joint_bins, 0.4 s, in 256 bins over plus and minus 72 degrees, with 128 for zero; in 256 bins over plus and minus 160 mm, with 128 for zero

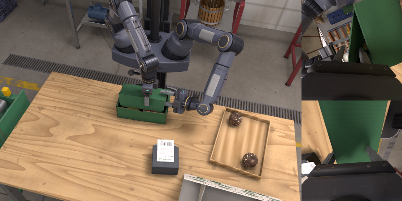R joints -40 51 -9 86 -12 55 130, 458 56 136, 1 0 -100, -100 -3 -1, 92. L joints 30 56 16 86 34 82 107, 448 125 135, -26 -95 -17, 46 3 -89, 46. Torso joints 506. Base. Camera 1391 218 1246, -63 -10 -77, -18 98 2

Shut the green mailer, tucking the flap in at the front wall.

129 130 128 126 128 128 128 233 132 129 125 111 123 147 131 106 128 128 128 128
